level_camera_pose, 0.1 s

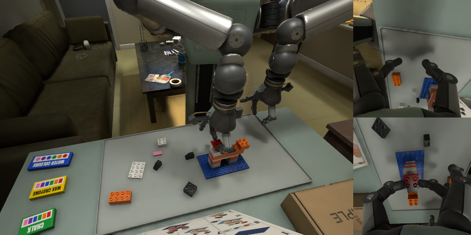R 118 446 389, -1 100 0, -25 0 97, 25, tips 0 -24 129, 23 81 143, 0 19 131, -23 82 144. L 314 474 550, -2 100 5, 26 5 -96, 43, tips 0 31 145, 23 -103 129, 0 -30 147, -23 -100 131. Base. Camera 560, -2 65 76, 100 3 0
R529611347499600500475500597025t500500500i500500500m500500500r500500500 L579619387498600505526505404043t500500500i500500500m500500500r500500500 B500500500

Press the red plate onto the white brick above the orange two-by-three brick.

R529613347499600500475500597010t500504499m500494498 L578618387498600505526505404043r500496496
